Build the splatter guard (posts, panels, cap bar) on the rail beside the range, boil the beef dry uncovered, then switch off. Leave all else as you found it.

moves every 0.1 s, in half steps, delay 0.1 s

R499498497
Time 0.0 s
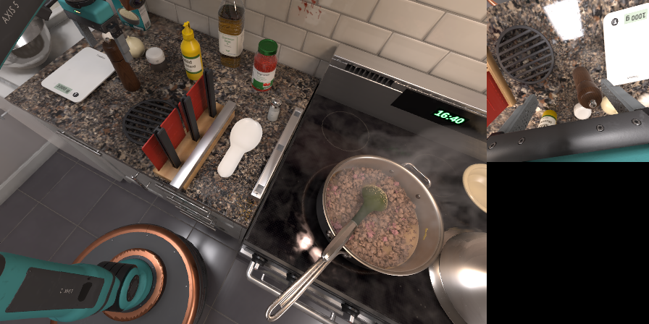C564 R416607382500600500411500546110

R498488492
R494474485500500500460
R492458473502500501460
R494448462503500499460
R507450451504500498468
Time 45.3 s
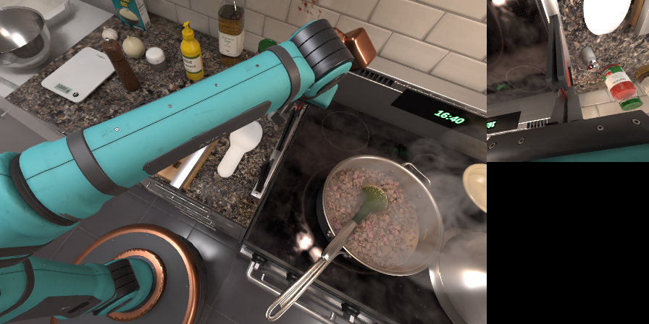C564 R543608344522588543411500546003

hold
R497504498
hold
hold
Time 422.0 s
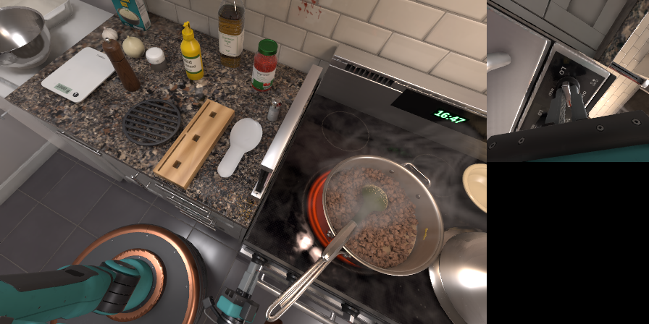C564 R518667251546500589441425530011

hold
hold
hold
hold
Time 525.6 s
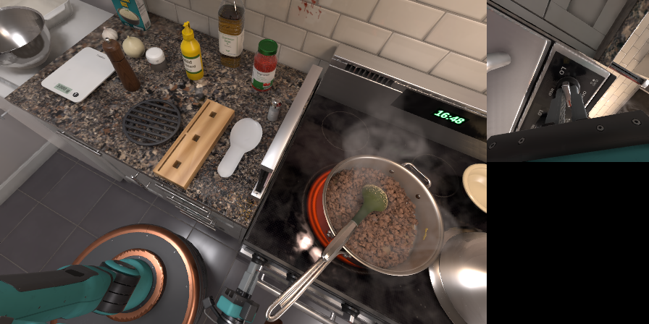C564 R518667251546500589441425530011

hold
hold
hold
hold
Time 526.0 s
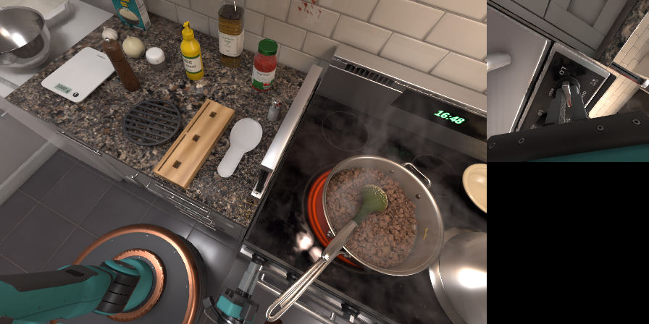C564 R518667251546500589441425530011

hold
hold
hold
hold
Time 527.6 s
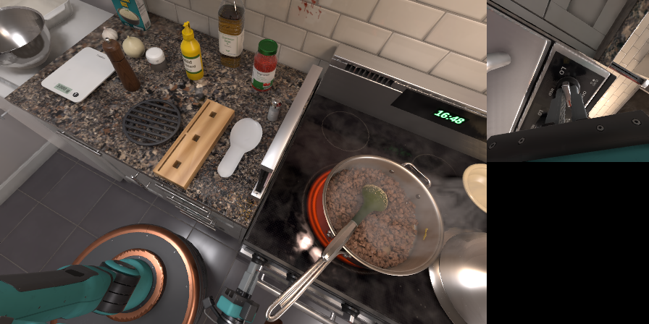C564 R518667251546500589441425530011

hold
hold
hold
hold
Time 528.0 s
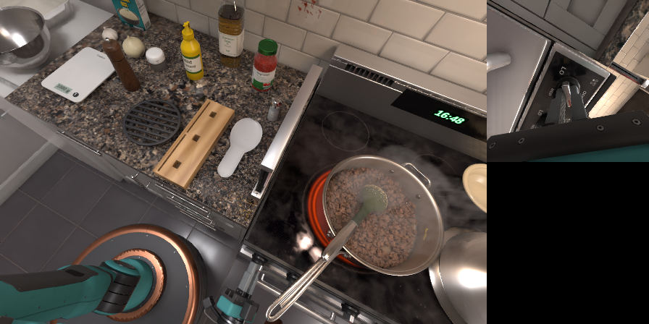C564 R518667251546500589441425530011

hold
hold
hold
hold
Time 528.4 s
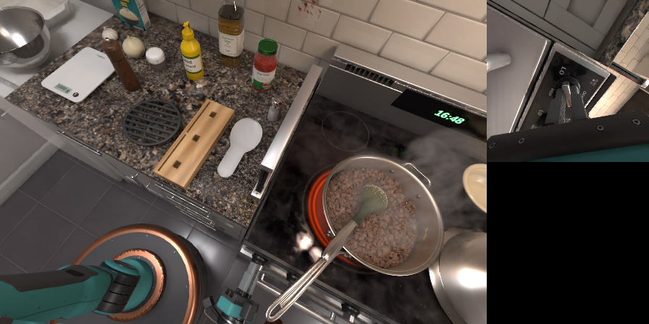C564 R518667251546500589441425530011

hold
hold
hold
hold
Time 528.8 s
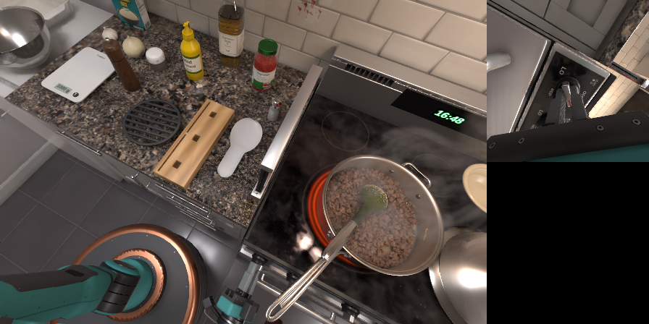C564 R518667251546500589441425530011

hold
hold
hold
hold
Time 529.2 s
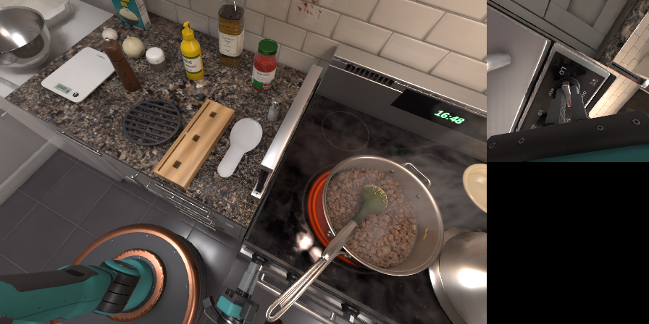C564 R518667251546500589441425530011

hold
hold
hold
hold
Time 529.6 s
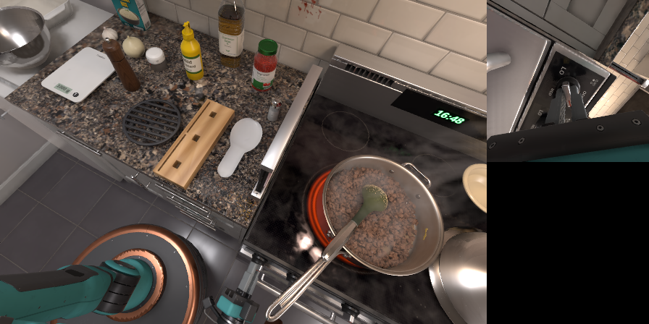C564 R518667251546500589441425530011

hold
hold
hold
hold
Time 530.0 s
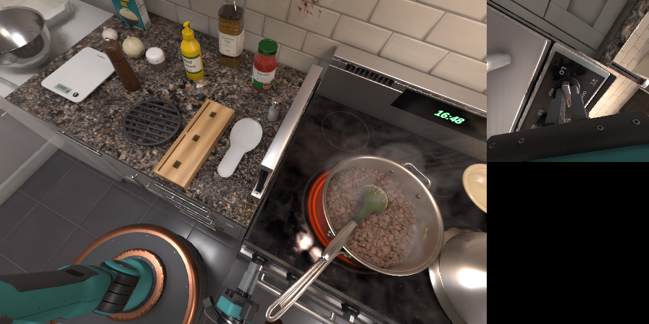C564 R518667251546500589441425530011

hold
hold
hold
hold
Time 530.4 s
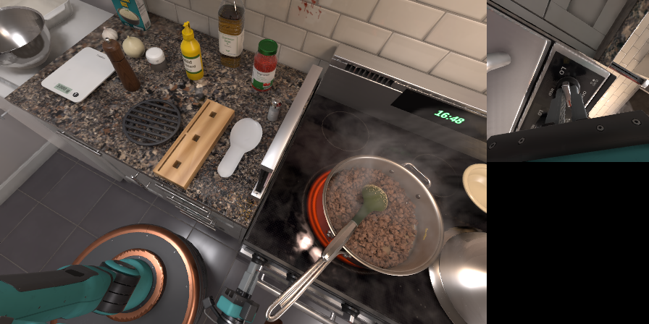C564 R518667251546500589441425530011

hold
hold
hold
hold
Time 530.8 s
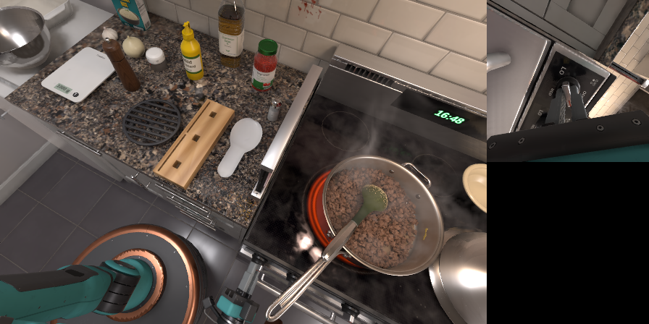C564 R518667251546500589441425530011

hold
hold
hold
hold
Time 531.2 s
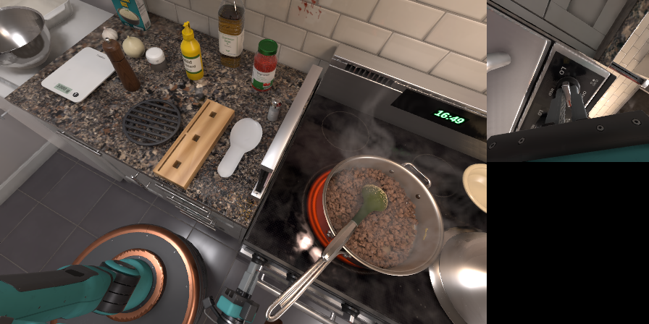C564 R518667251546500589441425530011

hold
hold
hold
hold
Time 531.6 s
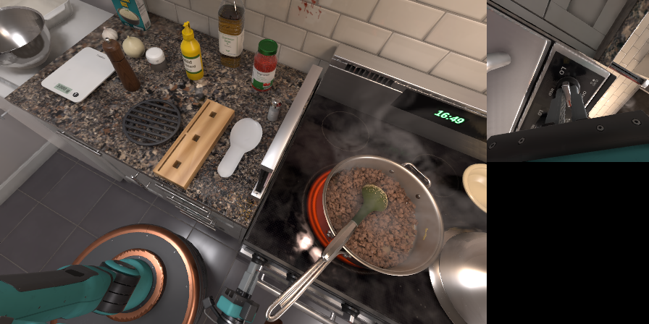C564 R518667251546500589441425530011

hold
hold
hold
hold
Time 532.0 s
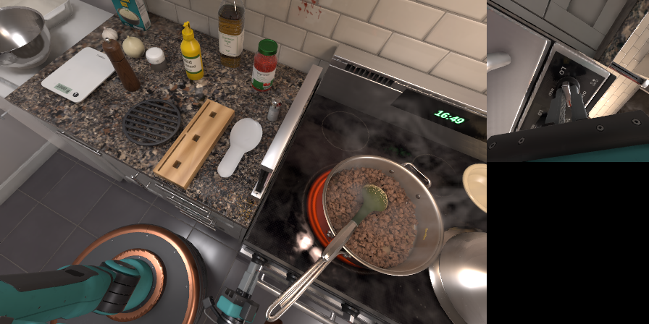C564 R518667251546500589441425530011

hold
hold
hold
hold
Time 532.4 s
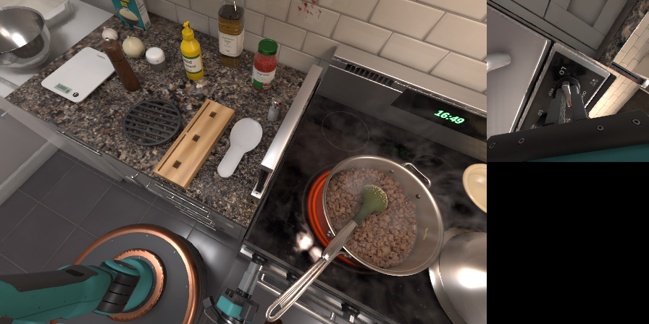C564 R518667251546500589441425530011

hold
hold
hold
hold
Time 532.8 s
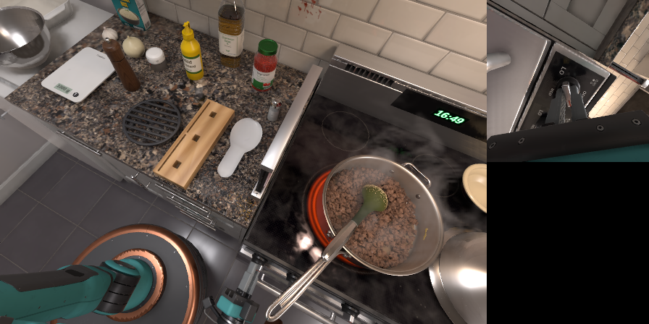C564 R518667251546500589441425530011

hold
hold
hold
hold
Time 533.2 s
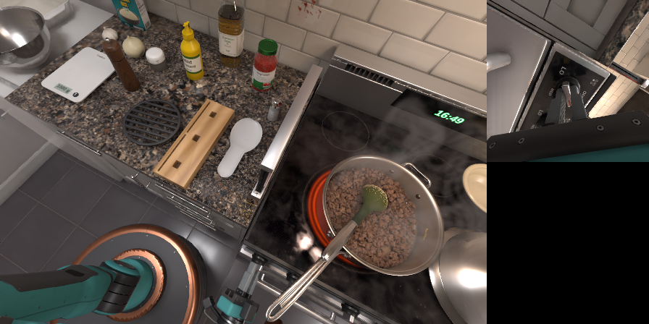C564 R518667251546500589441425530011

hold
hold
hold
hold
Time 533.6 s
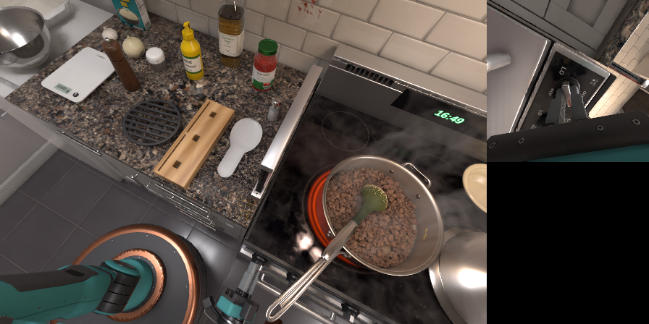C564 R518667251546500589441425530011

hold
hold
hold
hold
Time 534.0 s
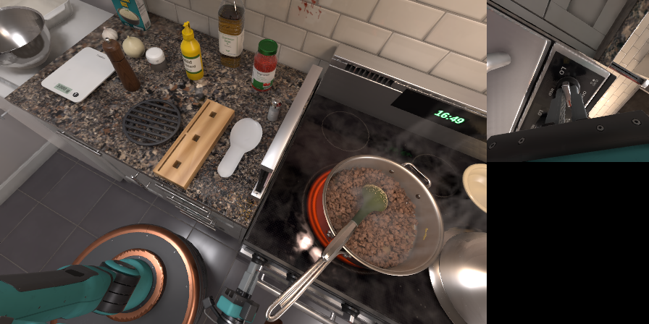C564 R518667251546500589441425530011

hold
hold
hold
hold
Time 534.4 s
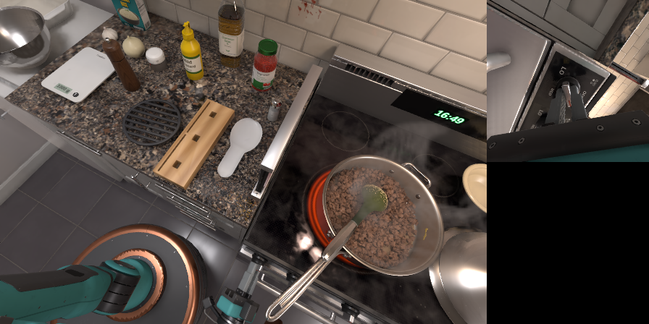C564 R518667251546500589441425530011

hold
hold
hold
hold
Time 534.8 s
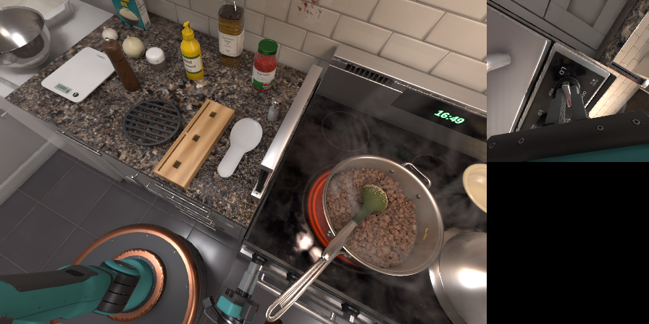C564 R518667251546500589441425530011

hold
hold
hold
hold
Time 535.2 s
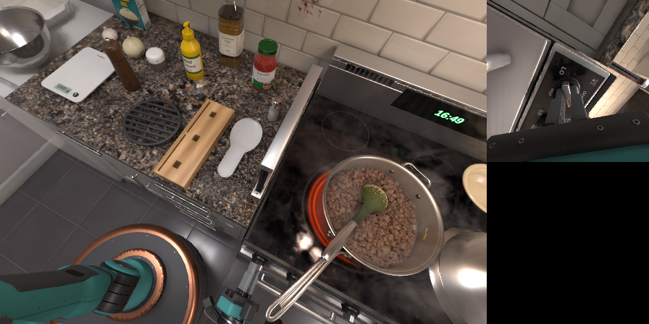C564 R518667251546500589441425530011

hold
hold
hold
hold
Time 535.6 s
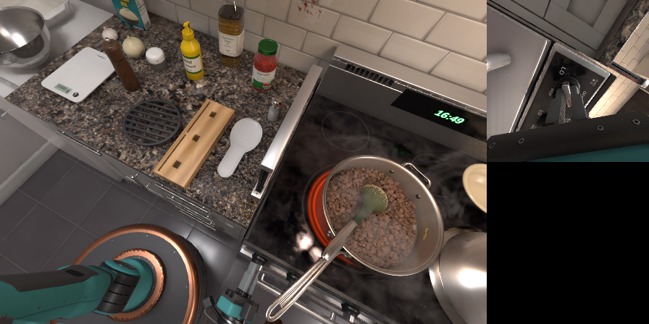C564 R518667251546500589441425530011

hold
hold
hold
hold
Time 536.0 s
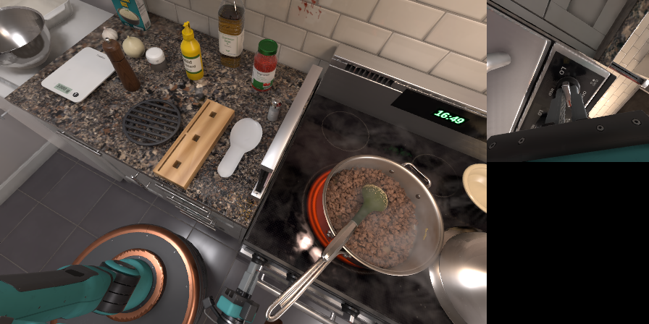C564 R518667251546500589441425530011

hold
hold
hold
hold
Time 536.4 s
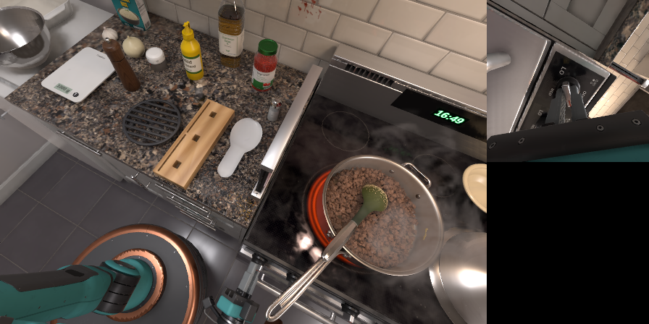C564 R518667251546500589441425530011

hold
hold
hold
hold
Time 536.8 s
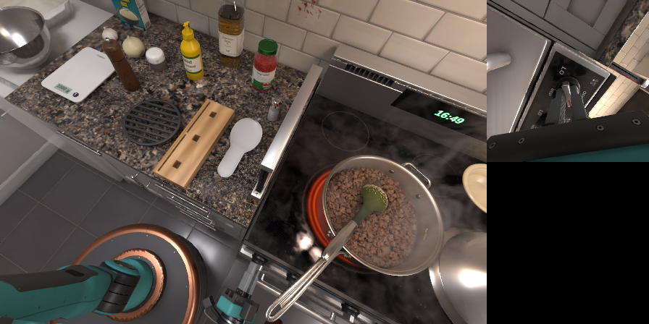C564 R518667251546500589441425530011

hold
hold
hold
hold
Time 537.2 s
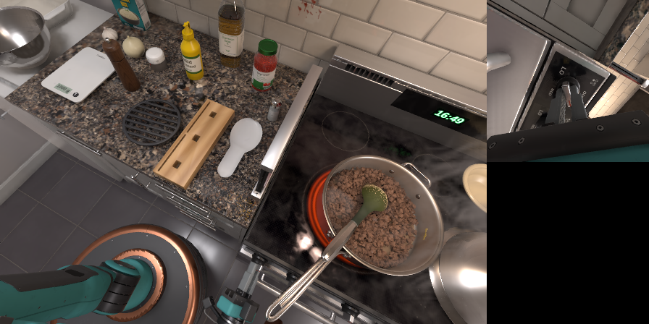C564 R518667251546500589441425530011

hold
hold
hold
hold
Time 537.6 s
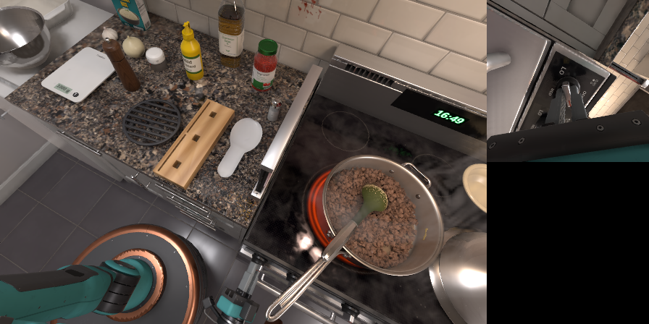C564 R518667251546500589441425530011

hold
hold
hold
hold
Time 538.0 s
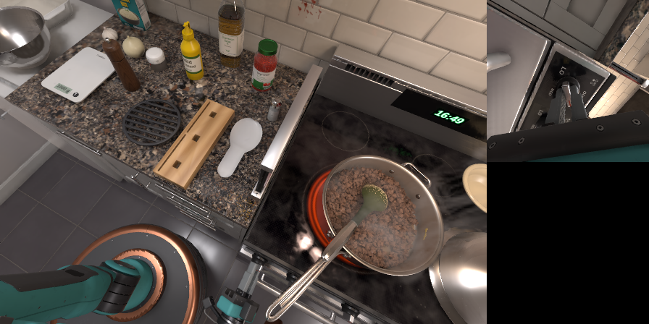C564 R518667251546500589441425530011

hold
hold
hold
hold
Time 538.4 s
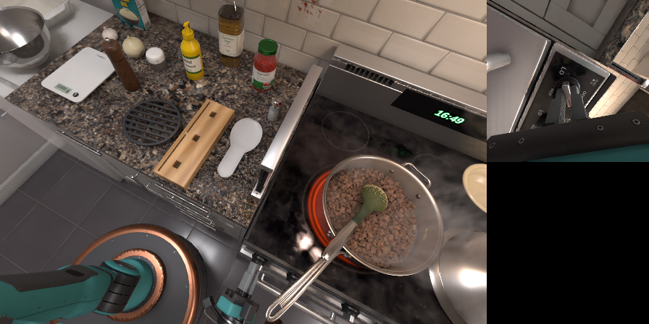C564 R518667251546500589441425530011

hold
hold
hold
hold
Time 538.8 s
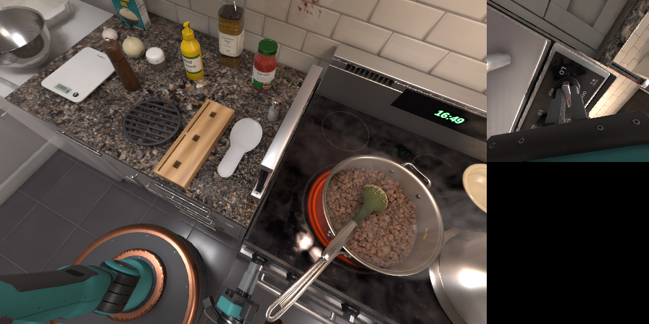C564 R518667251546500589441425530011

hold
hold
hold
hold
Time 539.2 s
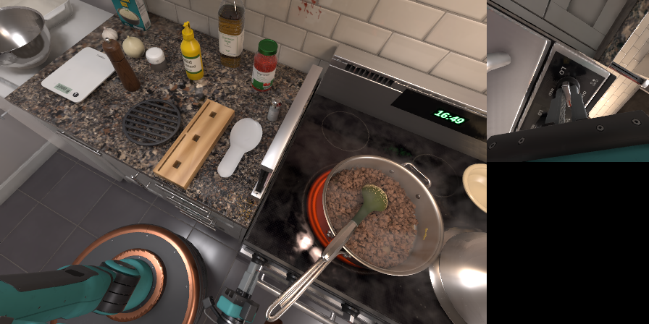C564 R518667251546500589441425530011

hold
hold
hold
hold
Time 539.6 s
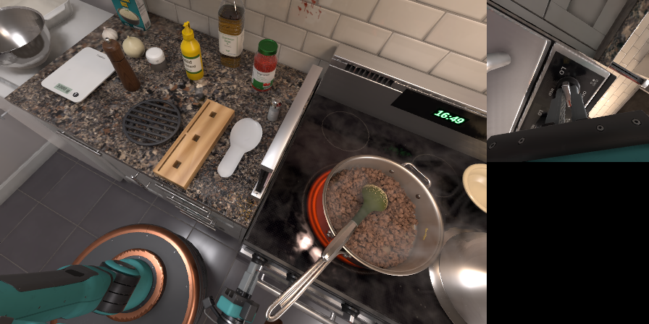C564 R518667251546500589441425530011

hold
hold
hold
hold
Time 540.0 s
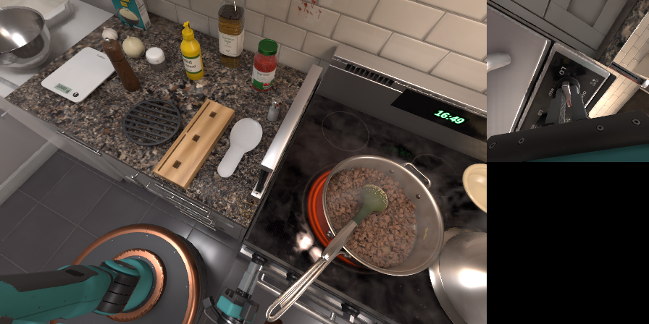C564 R518667251546500589441425530011

hold
hold
hold
hold
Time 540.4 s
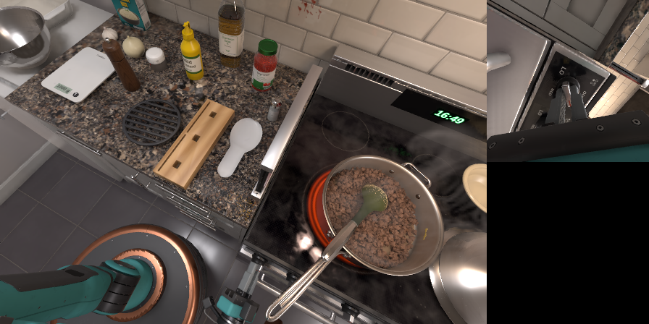C564 R518667251546500589441425530011

hold
hold
hold
hold
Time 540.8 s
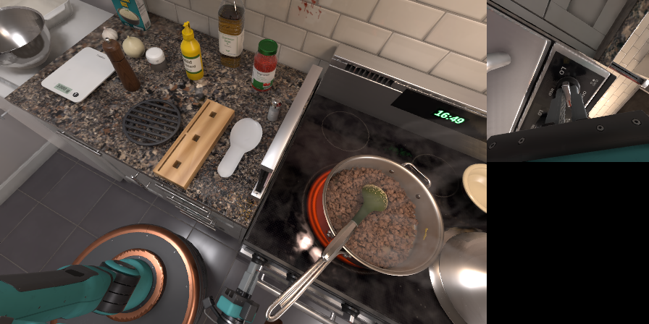C564 R518667251546500589441425530011

hold
hold
hold
hold
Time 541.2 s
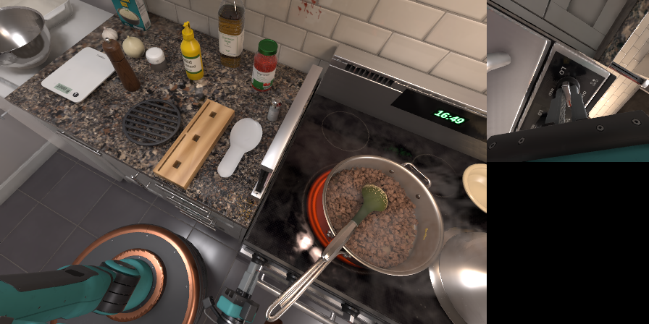C564 R518667251546500589441425530011

hold
hold
hold
hold
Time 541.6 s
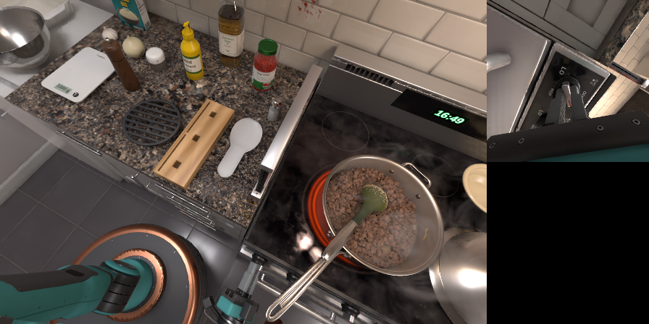C564 R518667251546500589441425530011

hold
hold
hold
hold
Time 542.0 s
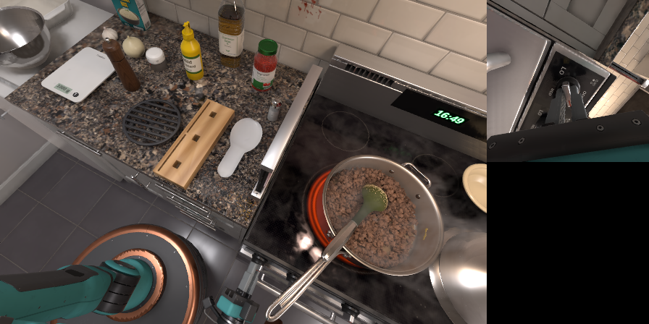C564 R518667251546500589441425530011

hold
hold
hold
hold
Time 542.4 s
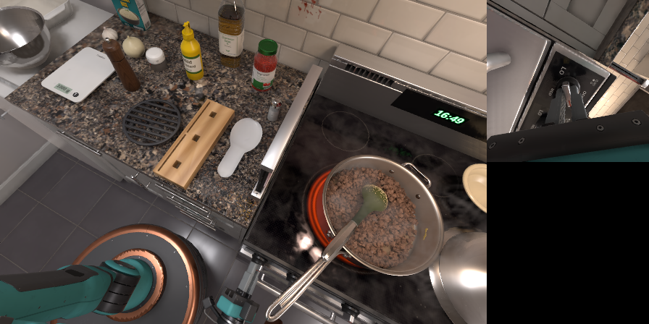C564 R518667251546500589441425530011

hold
hold
hold
hold
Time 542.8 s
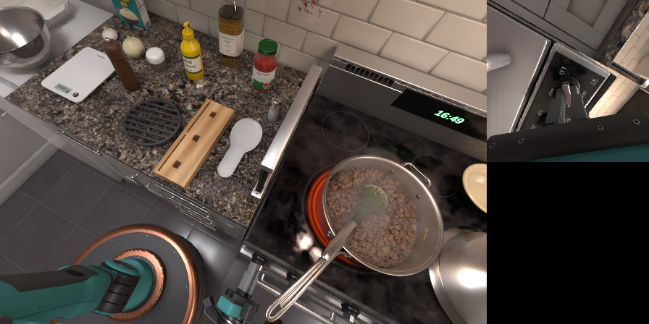C564 R518667251546500589441425530011

hold
hold
hold
hold
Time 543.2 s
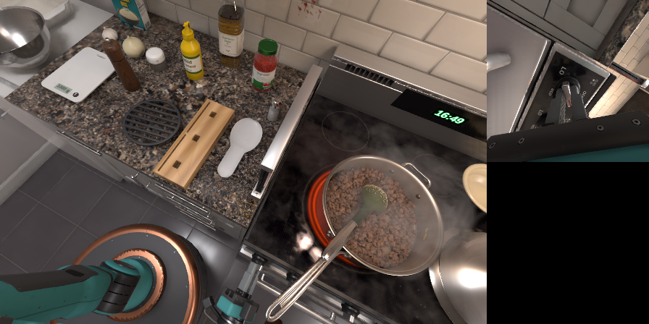C564 R518667251546500589441425530011

hold
hold
hold
hold
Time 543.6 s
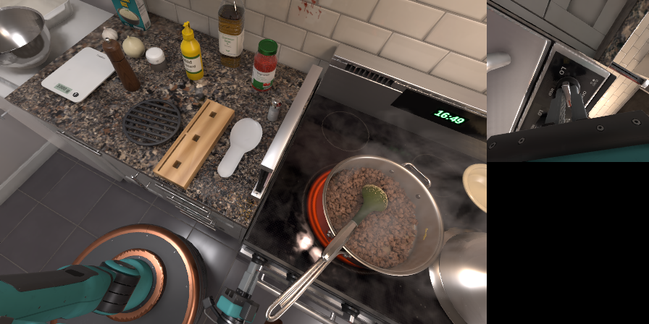C564 R518667251546500589441425530011

hold
hold
hold
hold
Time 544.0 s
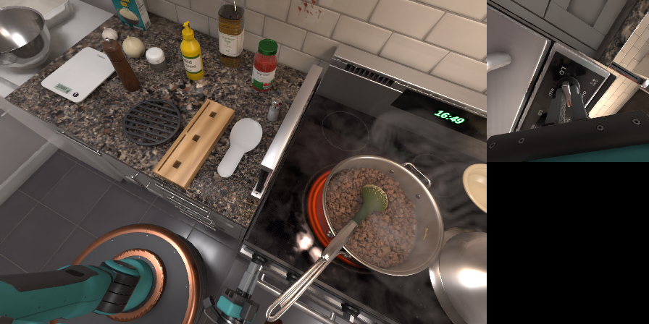C564 R518667251546500589441425530011

hold
hold
hold
hold
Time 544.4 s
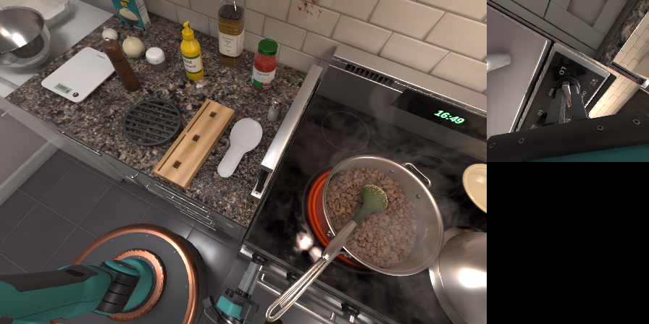C564 R518667251546500589441425530011

hold
hold
hold
hold
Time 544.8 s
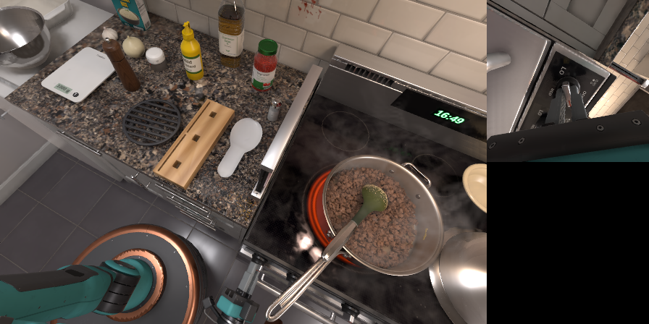C564 R518667251546500589441425530011

hold
hold
hold
hold
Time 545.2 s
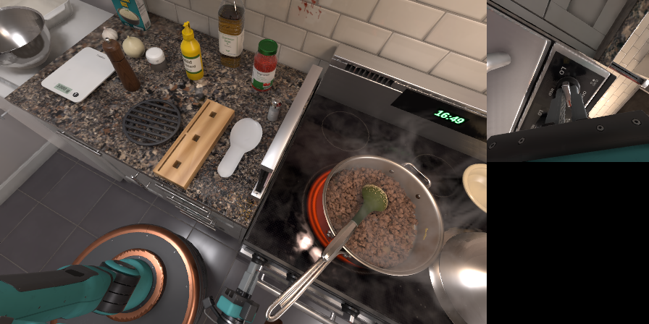C564 R518667251546500589441425530011

hold
hold
hold
hold
